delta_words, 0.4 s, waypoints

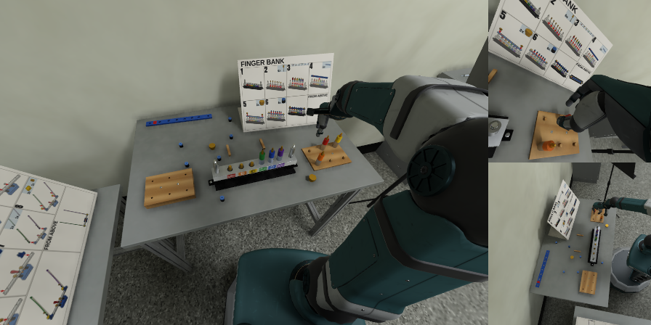R 270 471 512, 0 100 1, 22 0 98, 15, tips 15 26 124, 15 69 126, 6 43 74. Base. Head 5 53. Camera 1424, 0 79 61, 100 0 0

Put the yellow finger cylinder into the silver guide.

R right 121 down 47 away 46 cw 10 open 1t500499500i500500500m500500500
